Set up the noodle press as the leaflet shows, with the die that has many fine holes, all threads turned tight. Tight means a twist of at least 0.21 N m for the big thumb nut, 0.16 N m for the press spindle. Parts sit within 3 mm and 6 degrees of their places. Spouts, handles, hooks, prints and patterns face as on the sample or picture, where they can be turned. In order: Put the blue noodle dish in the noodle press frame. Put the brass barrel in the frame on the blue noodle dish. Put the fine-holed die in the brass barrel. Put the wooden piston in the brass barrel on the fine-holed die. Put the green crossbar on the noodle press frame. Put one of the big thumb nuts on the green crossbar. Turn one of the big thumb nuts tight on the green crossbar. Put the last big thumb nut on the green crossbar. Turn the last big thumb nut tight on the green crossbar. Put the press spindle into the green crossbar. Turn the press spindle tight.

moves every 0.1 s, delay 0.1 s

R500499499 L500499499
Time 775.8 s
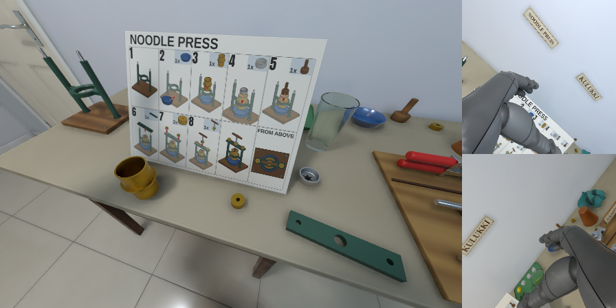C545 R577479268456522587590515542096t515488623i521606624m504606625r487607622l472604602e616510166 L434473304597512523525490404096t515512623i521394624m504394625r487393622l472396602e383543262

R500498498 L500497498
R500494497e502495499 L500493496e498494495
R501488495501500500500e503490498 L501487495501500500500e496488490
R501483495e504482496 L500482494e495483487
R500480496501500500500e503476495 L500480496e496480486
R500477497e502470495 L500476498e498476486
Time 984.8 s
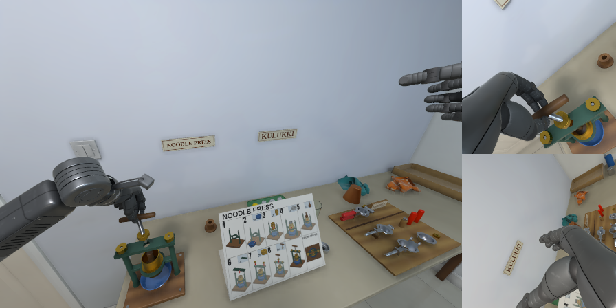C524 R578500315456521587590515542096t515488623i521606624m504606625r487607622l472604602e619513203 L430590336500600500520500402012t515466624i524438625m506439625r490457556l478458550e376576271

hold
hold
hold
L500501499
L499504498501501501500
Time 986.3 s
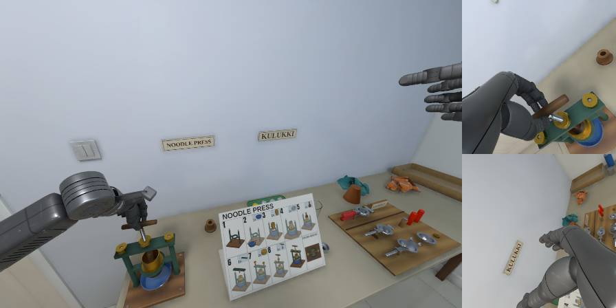C524 R578500315456521587590515542096t515488623i521606624m504606625r487607622l472604602e619513203 L430597336499600501519501402012t515466624i524438625m506439625r490457556l478458550e375578268

hold
Lt500484495i498509497
hold
L500499500t500492498i499504499m500504499
Lt501500500i501500500m500501500
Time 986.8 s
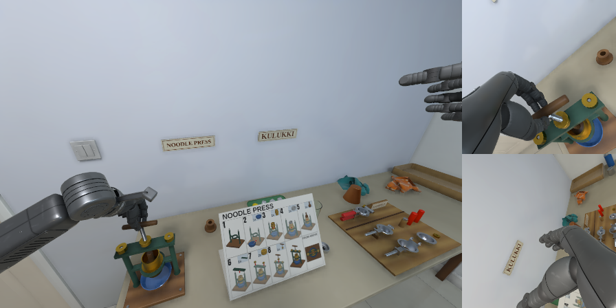C524 R578500315456521587590515542096t515488623i521606624m504606625r487607622l472604602e619513203 L430597336499600501519501402012t515466624i524439625m506439625r490457556l478458550e375578268

Lt501501500i501499500m500499500
Lt501501500i500498500m500498500
Lt500502500i500498500m500498499
Lt500503500i500497500m500498500
Lt500509500i500492500m500493500r500501504l500501503
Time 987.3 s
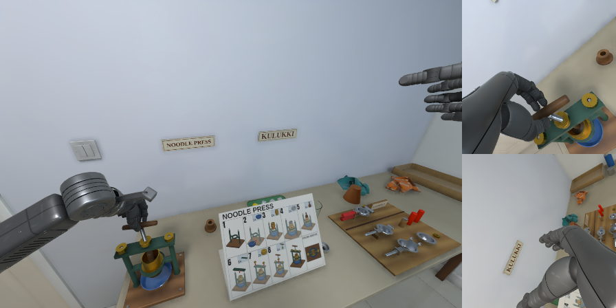C524 R578500315456521587590515542096t515488623i521606624m504606625r487607622l472604602e619513203 L430597336499600501519501402018t515469625i524436626m507436626r490457556l478458550e375578268

Lt500513500i500487500m500488500
Lt500517500i499484500m500484500r500502507l501502506
Li499489500l500501503
Lr500499503l501502503
Lr500500502l501501503
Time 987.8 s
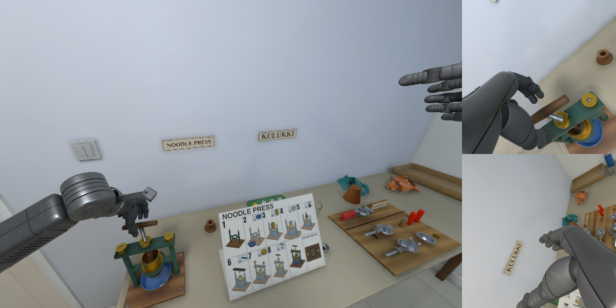C524 R578500315456521587590515542096t515488623i521606624m504606625r487607622l472604602e619513203 L430597336499600501519501402053t515487625i524418626m507419626r490459563l478460556e375578268

Lr500500502
hold
L500500501501500500500r500501501l500500501
L501501500503499500500r500501501
L500500498508498500500
L499498496513498502500
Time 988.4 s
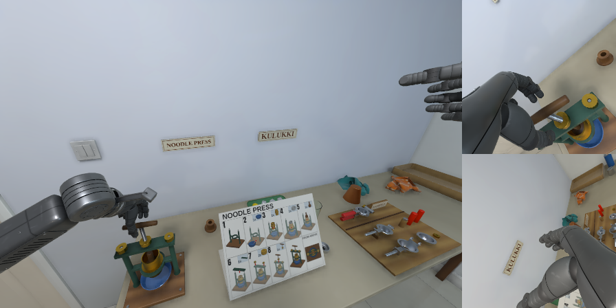C524 R578500315456521587590515542096t515488623i521606624m504606625r487607622l472604602e619513203 L430597336499600503520503402056t515489625i523418626m507418626r490460566l479461559e375578268

L494496496516499503500
L490495497517500503500
L484495501515500503500
L480496507512500503500
L480498520507500502500
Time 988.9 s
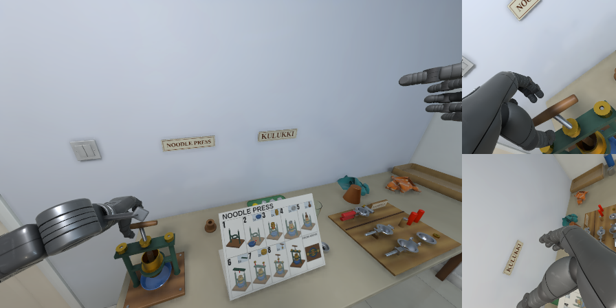C524 R578500315456521587590515542096t515488623i521606624m504606625r487607622l472604602e619513203 L426596335494596527521528406056t515489625i523418626m507418626r490460566l479461559e370576257

L484500535
L498501543
L517501541e520521541
L534501526e522517542
L543499506t501498500e522515536
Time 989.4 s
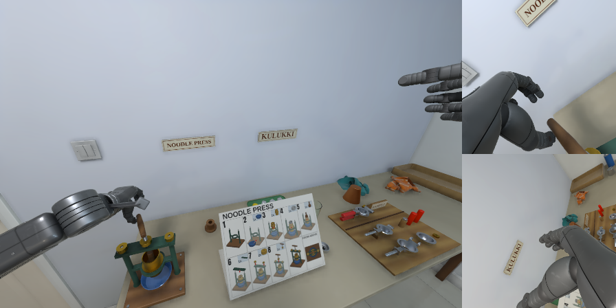C524 R578500315456521587590515542096t515488623i521606624m504606625r487607622l472604602e619513204 L422595350493594533520533408057t514490625i523418626m507418626r490460566l479461559e373579262

L539499483501500500500t501498500
L526499466t502499500
L505500458
L482500461t502502500
L466501475t501503500
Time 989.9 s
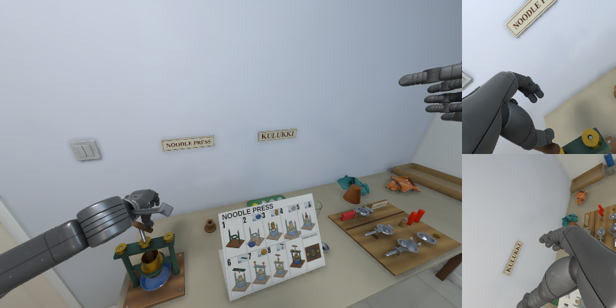C524 R578500315456521587590515542096t515488623i521606624m504606625r487607622l472604602e618513203 L436595342493594534520535408053t515486624i523418626m507418626r490460566l479461559e377583269

L458501495t499504500
L462501517
L474500535
L495500544t497500500
L517500541e520521541
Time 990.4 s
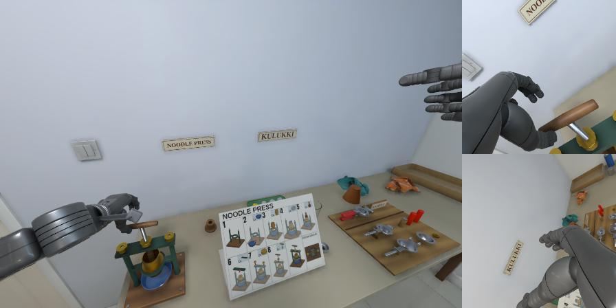C524 R578500315456521587590515542096t515488623i521606624m504606625r487607622l472604602e619513204 L420596343493594533520534408058t517491625i523418626m507418626r490460566l479461559e369575255

L534500526e524519543
L543500505t500497500
L539499484
L527500466t503498500
L505500459
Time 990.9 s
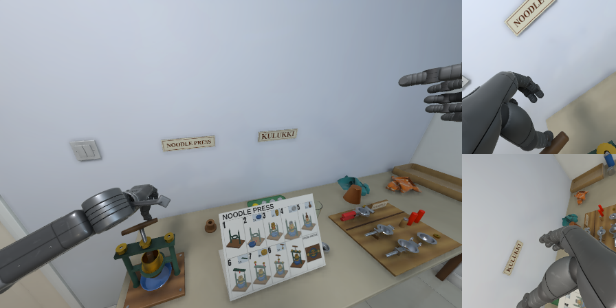C524 R578500315456521587590515541096t515488623i521606624m504606625r487607622l472604602e619513203 L434596350493594533520534408055t512488624i523418626m507418626r490460566l479461559e379584271

L483501460t503502500
L466500476
L457500495t500504500
L462500517
L474501535t497502500
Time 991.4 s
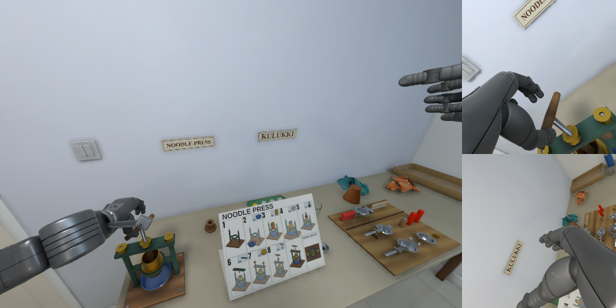C524 R578500315456521587590515542096t515488623i521606624m504606625r487607622l472604602e619513204 L426596337493594534520534408055t518488624i523418626m507418626r490460566l479461559e370577256

L496501543
L517501542e520521541
L534500527t499497500
L543499506
L539499483t501497500
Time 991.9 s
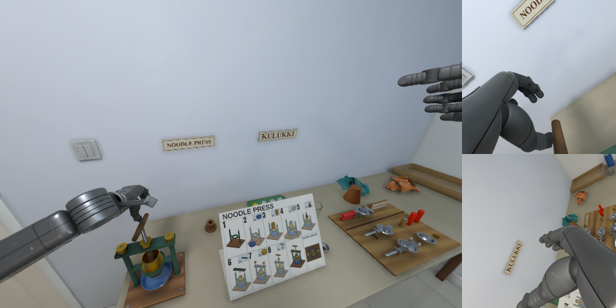C524 R578500315456521587590515542096t515488623i521606624m504606625r487607622l472604602e619513203 L426597353493594533520534408058t513491624i523418626m507418626r490460566l479461559e375582266

L526499465t503499500
L505500458
L483501461
L466501475t501503500
L457500495
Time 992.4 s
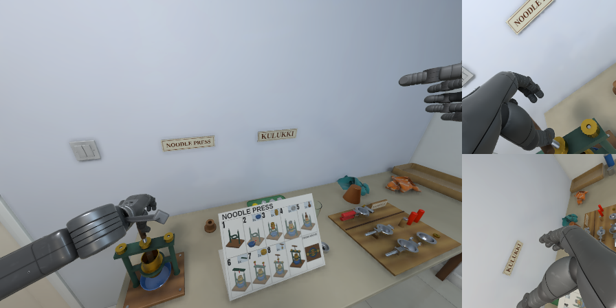C524 R578500315456521587590515542096t515488623i521606624m504606625r487607622l472604602e618513203 L434596339493594534520535408053t516486624i523418626m507418626r490460566l479461559e374583265

L462500517t499503500
L474500535t497502500
L495501543e511512525
L517501541
L534500526t499498500
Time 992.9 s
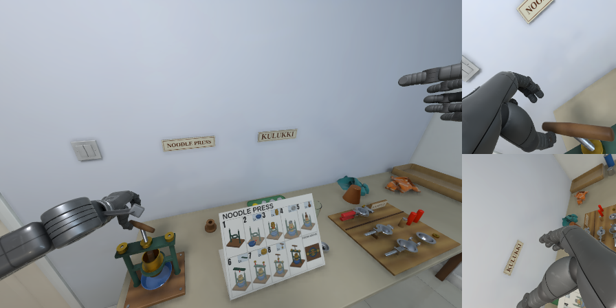C524 R578500315456521587590515542096t515488623i521606624m504606625r487607622l472604602e619513204 L420597347493594533520534408059t515492624i523418626m507418626r490460566l479461559e370578258

L543499505t501497500
L538499484t502497500
L527500466
L505500459t503500500
L483501461
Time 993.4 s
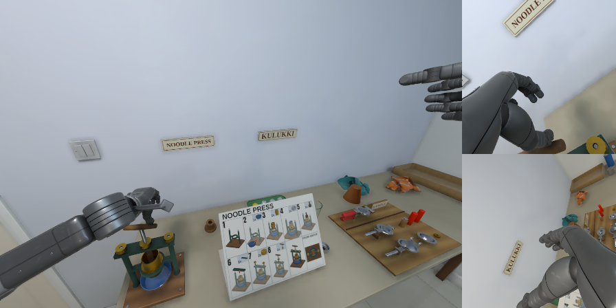C524 R578500315456521587590515542096t515488623i521606624m504606625r487607622l472604602e618513203 L436596346493594534520534408053t514486624i523418626m507418626r490460566l479461559e379585271

L468500474t501503501
L464501490
L470500504t498503500
L478500511
L486500513t497501500
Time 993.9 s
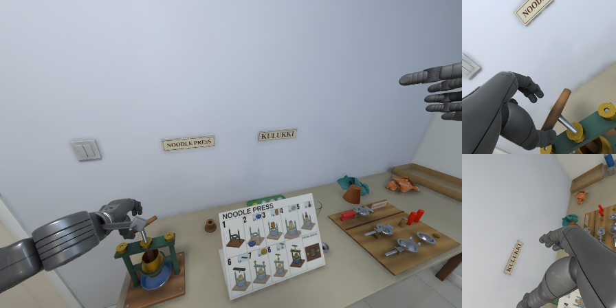C524 R578500315456521587590515542096t515488623i521606624m504606625r487607622l472604602e619513204 L425597336493594534520534408057t517489625i523418626m507418626r490460566l479461559e369576254

L491500511t497499500
L494500509t496496500
Lt495493500
Lt495491500
Lt494489500
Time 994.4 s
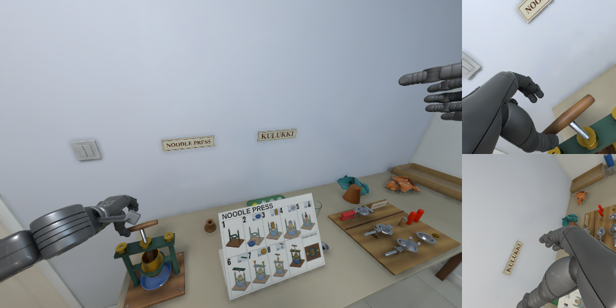C524 R578500315456521587590515542096t515488623i521606624m504606625r487607622l472604602e618513204 L420597340493594533520534408063t518496624i523418626m507418626r490460566l479461559e368575252

Lt494487500
Lt494486499
Lt494486499
Lt494485499
Lt494486499
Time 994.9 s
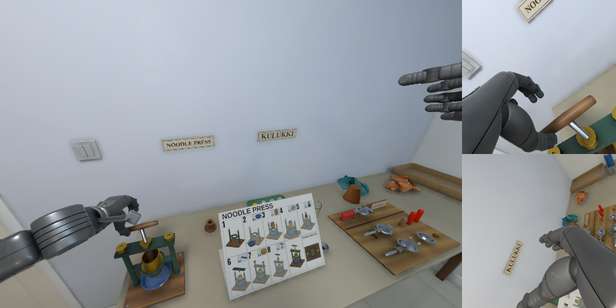C524 R578500315456521587590515542096t515488623i521606624m504606625r487607622l472604602e618513204 L420597340493594533520533408060t516493624i523418626m507418626r490460566l479461559e368575252

L498498502t494491499i500495500m500494499
L501497499t494498500i500489500m500489500
L502494494t494501500i500489500m500489500
L499490487499500500500t496503501
L492486481497500500500t501506501
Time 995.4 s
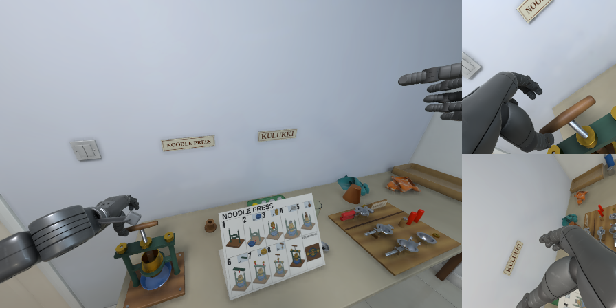C524 R578500315456521587590515542096t515488623i521606624m504606625r487607622l472604602e618513204 L421596338493594533520534408069t511492624i523408626m507408626r490460566l479461559e368575252

L484482477496500499500t504507500
L478479475495501499500t505505500
L473478474494501499500
L473479476494500499500
L476482480495500499500e503466457
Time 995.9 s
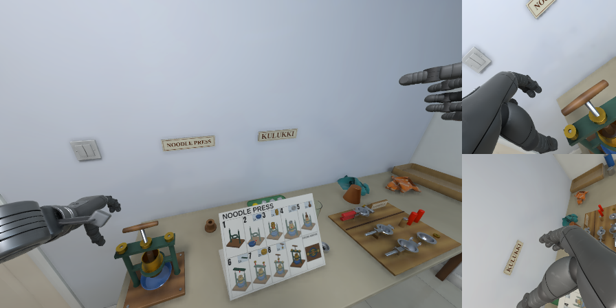C524 R578500315456521587590515542096t515488623i521606624m504606625r487607622l472604602e619513203 L413588326494596527520527406079t514500625i523406626m507406626r490460566l479461559e365558235

L480485484496500499500
L485489488497500499500
L489492491
L495496496498500500500
hold
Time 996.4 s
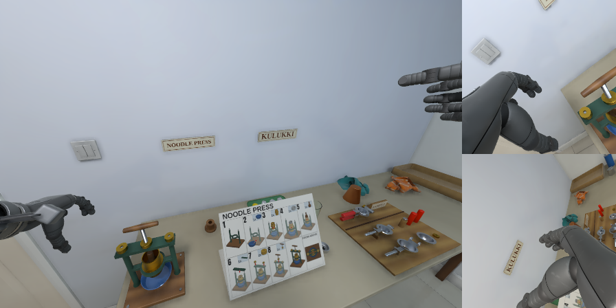C524 R578500315456521587590515542096t515488623i521606624m504606625r487607622l472604602e619513204 L404581318496598521520522405079t515500625i523406626m507406626r490460566l479461559e367546219

hold
hold
hold
B499496500
B496487500
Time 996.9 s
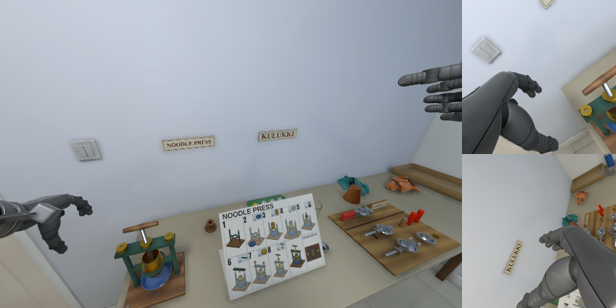C524 R578500315456521587590515542096t515488623i521606624m504606625r487607622l472604602e619513204 L403581318496598520520521404079t515500625i523406626m507406626r490460566l479461559e367546219

B493474500
B489462500
B487451500
L506497500 B484444500
B483440500
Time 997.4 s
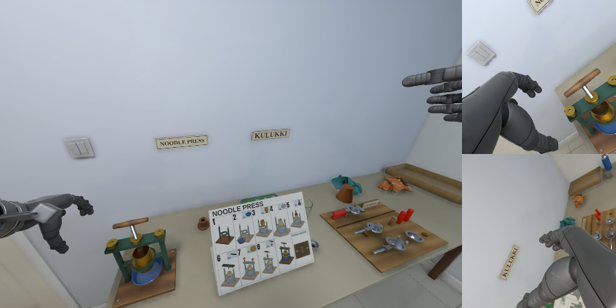C524 R579500315456521587590515541096t515488623i521606624m504606625r487607622l472604602e621514203 L405581317496598520520521404079t515500625i523406626m507406626r490460566l479461559e369546219

B483439500
B484440499
B485445499
B486452500
B489461500
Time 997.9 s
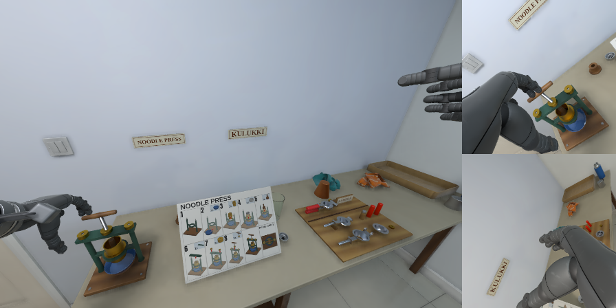C524 R578500315456521587590515542096t515488623i521606624m504606625r487607622l472604602e618513204 L403581318495598520520521404079t515500625i523406626m507406626r490460566l479461559e366546219

B492472500
B496485500
hold
hold
hold
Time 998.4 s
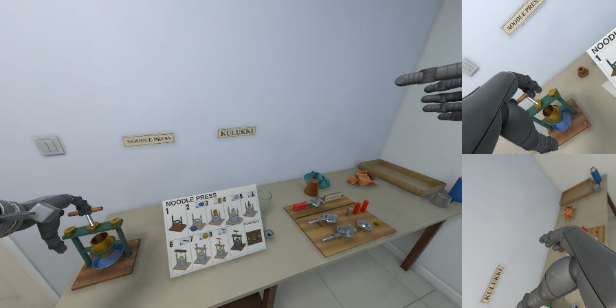C523 R577500316456521587590515542096t515488623i521606624m504606625r487607622l472604602e616512205 L402580318495598520520521404079t515500625i523406626m507406626r490460566l479461559e365546219

hold
hold
hold
hold
hold
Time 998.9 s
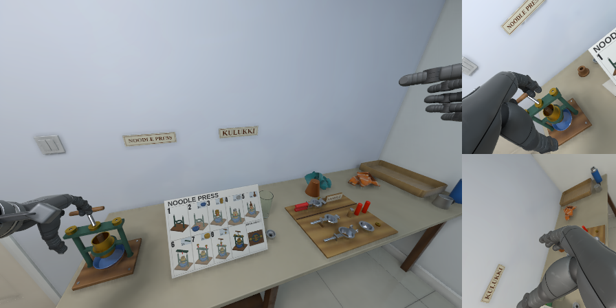C524 R578500315456521587590515542096t515488623i521606624m504606625r487607622l472604602e619513204 L403581317496598520520521404079t515500625i523406626m507406626r490460566l479461559e367546219

hold
L498506504502498501500i500502500m500502500
L497512505505496503500t500498500i500504500m500504500
L496518506508495504500m500505500
L495521507509494505500i500504500m500505500
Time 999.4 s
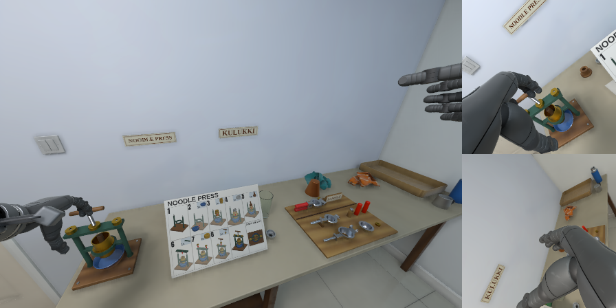C524 R578500315456521587590515542096t515488623i521606624m504606625r487607622l472604602e619513204 L403583318494597523522524405077t515500625i523408626m507408626r490460566l479461559e367546219

L495522508509494505500t500498500i500504500m500505500
L494523509510494504500i500504500m500505500
L494523509510494504500i500504500m500505500
L494523509510493505500t500498500i500504500m500505500
L495522509510493506500i500504500m500505500
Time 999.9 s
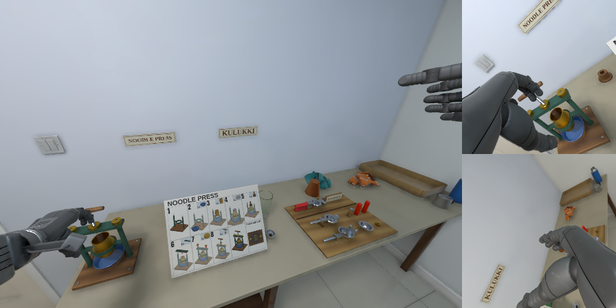C524 R578500315456521587590515542096t515488623i521606624m504606625r487607622l472604602e619513204 L399594322484591537529540413067t515497625i523414626m507416626r490460566l479461559e366548221

L495523508510493505500i500504500m500506500
L494522508510494505500t500499500i500504500m500506500
L494523509509494505500t500498500i500505500m500506500
L494523509509493505500i500505500m500506500
L495523509510493505500i500505500m500506500
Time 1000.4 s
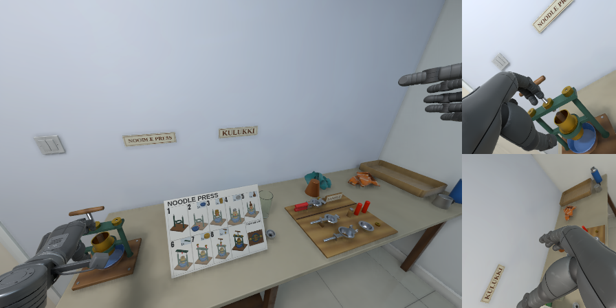C524 R578500315456521587590515542096t515488623i521606624m504606625r487607622l472604602e619513204 L395605326471582549534557425057t515494625i523420626m507425626r490460566l479461559e365556231

L495523509510493505500t500498500i500505500m500506500
L494523509510494505500i500506500m500506500
L494523509509494505500t500498500i500506500m500506500
L494523509509494505500t500497500i500506500m500506500
L495523510509494504500i500506500m500506500
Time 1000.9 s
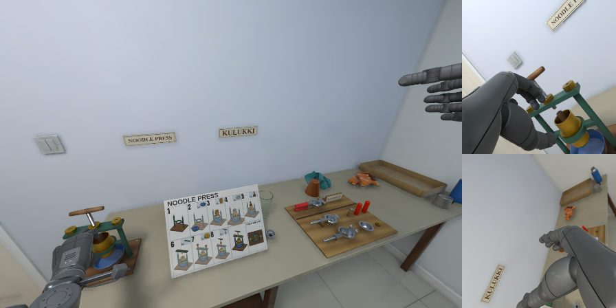C524 R578500315456521587590515542096t515488623i521606624m504606625r487607622l472604602e619513204 L392616331459570558537571440045t515492625i523429626m507434626r490460566l479461559e365570240

L494524510508494504500t500496500i500506500m500506500
L494523509507495504500t500495500i500506500m500506500
L494522509506495503500t500493500i500506500m500506500
L493522510505496502500t500492499i500506499m500506499
L493522511503497502500t500491499i500506499m500506499
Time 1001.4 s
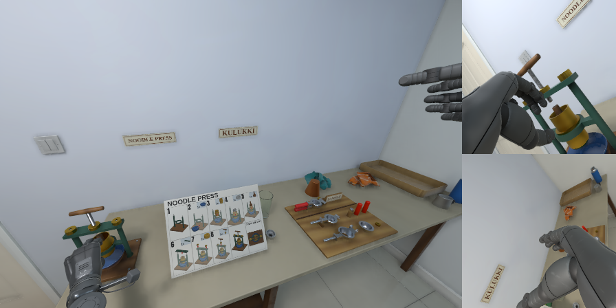C524 R578500315456521587590515542096t515488623i521606624m504606625r487607622l472604602e619513203 L388628335449559562537581454030t515486625i523438626m507444626r490460566l479461559e369584247

L492521511t500492500i500505500
L491519512t500494500i500504500e505508508
L489515514500500500500t500494500i500504500
L488510515t500493500i500505500
L491505512t500493500
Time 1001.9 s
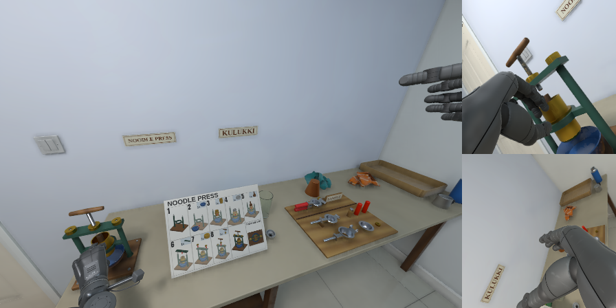C524 R578500315456521587590515542096t515488623i521606624m504606625r487607622l472604602e619513203 L384637340446556563536583457012t515474624i523446625m507449625r490460566l479461559e372590252

L495502508t500493500
L498500504t500493500
Lt500494500
Lt500494500
L500499501t500494500
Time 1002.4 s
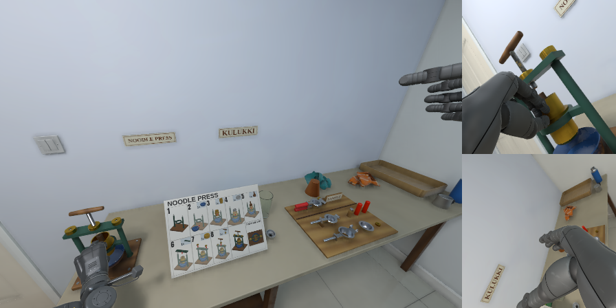C524 R578500315456521587590515542096t515488623i521606624m504606625r487607622l472604602e619513203 L381639344446556563536583457000t515464625i523450625m507449625r490460566l479461559e373591252

hold
Lt500495498i500502499m499503499r500500499
L499500502t501490496i499505498m499505498r500500497l500499498
L499500503l501500497
L498500504t500497499i499502500m500501500r500500497l501500497
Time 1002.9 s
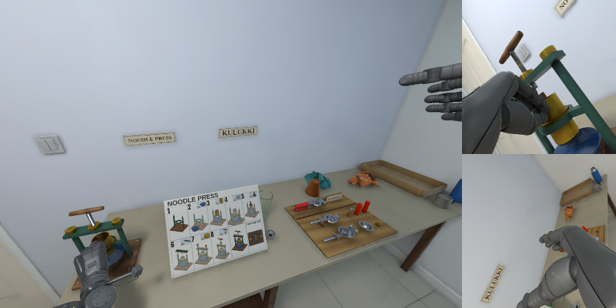C524 R578500315456521587590515542096t515488623i521606624m504606625r487607622l472604602e619513203 L380639344446556563536583457000t515458624i524450625m506451625r490460564l479461558e373590252

Lr500500497l501500498
L499499503t500497499m500501499l500499498
Lr500499498
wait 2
L499500502
L498500503i500501499
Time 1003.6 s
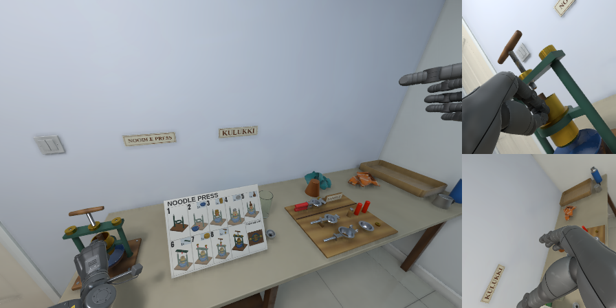C524 R578500315456521587590515542096t515488623i521606624m504606625r487607622l472604602e619513203 L380639345446556563536583457000t515459624i523451625m506450625r490459560l479460555e373591253

hold
hold
hold
L504499496t501500500i500498501m500498501r499500501l500500501
L509497491t500514502i502486503m501484503r500500502l500500502
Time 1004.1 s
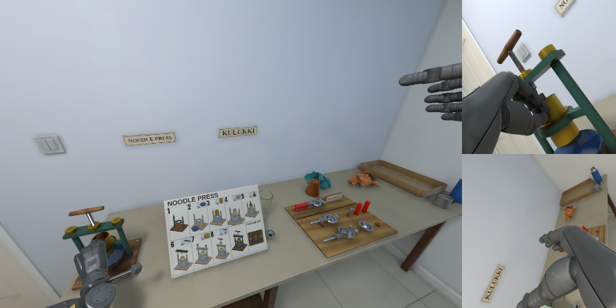C524 R578500315456521587590515542096t515488623i521606624m504606625r487607622l472604602e619513203 L379639345446556563536583457000t515459624i524450625m506450625r490459560l479460555e373591253

L515494484t500530501i503468502m501466502r500500504
L518491480t500534500i500463500m500465500r500500505l500500502
L520489477i499477498m499477498r500501503l500500502
L520486477i498489498r500500502
L520484478l500500501
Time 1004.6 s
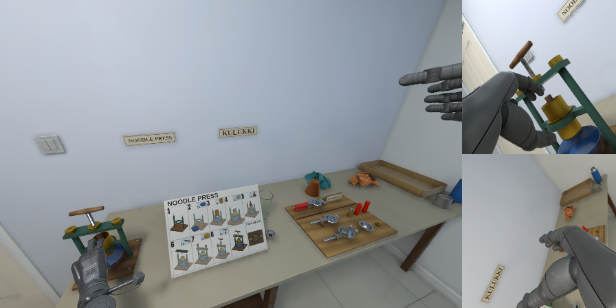C524 R578500315456521587590515542096t515488623i521606624m504606625r487607622l472604602e619513203 L387635336446556563536583457066t515494625i525413626m506412626r490460566l478460558e372589250

L519483479l500500501
L518483481
L516484482
L513487486l501501501
L509491490
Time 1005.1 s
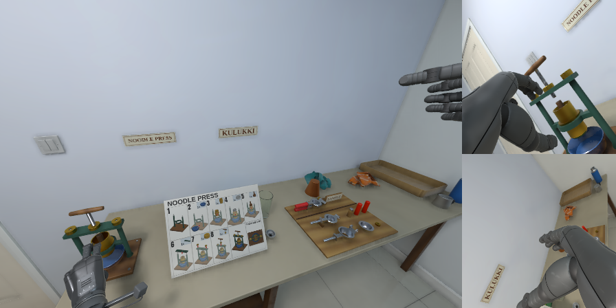C524 R578500315456521587590515542096t515488623i521606624m504606625r487607622l472604602e619513203 L396627325446556563536583457070t515496625i524410626m506411626r490460566l478460559e370588248

L505495496
hold
hold
hold
hold
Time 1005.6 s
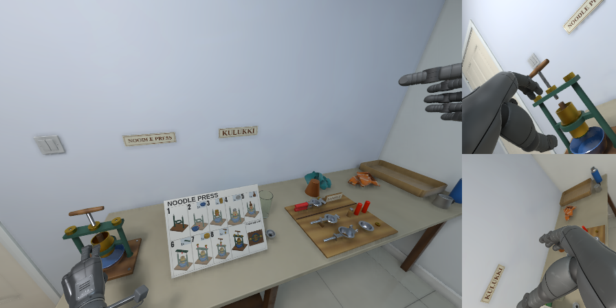C524 R578500315456521587590515542096t515488623i521606624m504606625r487607622l472604602e619513204 L398625324446556563536583457070t515496625i524410626m506411626r490460566l479461560e370587247

hold
hold
hold
hold
